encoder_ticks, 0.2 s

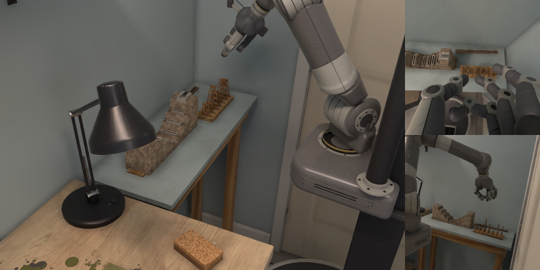R joints -52 34 -104 119 47 77 -17, 546 -192 1135, 54 3 -84, 11 -99 3, 13, tips 0 -21 176, 30 51 178, 0 15 179, -30 -25 119. Torso joints 737. Base. Camera -121 1131 1686, 43 -74 -52, -86 -51 3
1454,2440,861,3406,2586,2923,1858,13,0,-21,176,30,51,178,0,15,179,-30,-25,119,737,0,0,2048

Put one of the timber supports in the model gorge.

1528,2455,972,3424,2689,2858,1827,12,0,-21,176,30,52,178,0,15,179,-30,-25,119,737,0,0,2048
